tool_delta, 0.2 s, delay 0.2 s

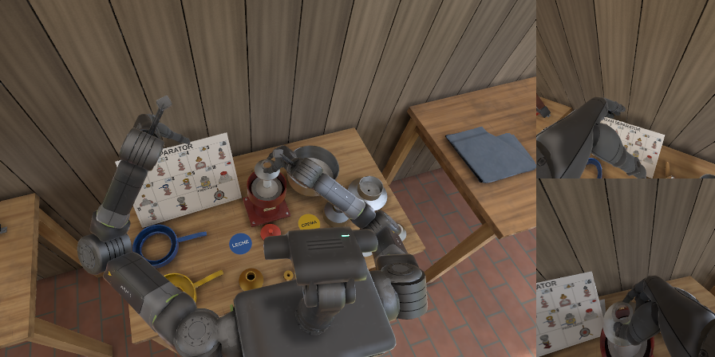R 15 980 689, -63 77 13, 21 0 98, 23, tips 15 20 124, 15 70 125, 6 45 63, -10 43 56, -22 42 51. L -249 705 602, 38 77 51, 80 0 -60, 96, tips 15 12 123, 21 -106 124, 4 -106 125, -13 -107 122, -28 -104 102. Base. Camera 2040, 1 84 54, 100 -1 0

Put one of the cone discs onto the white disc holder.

R488500515499500499485t502516497i501485496m500500500r500500500l500500500 L500500500 B500500500
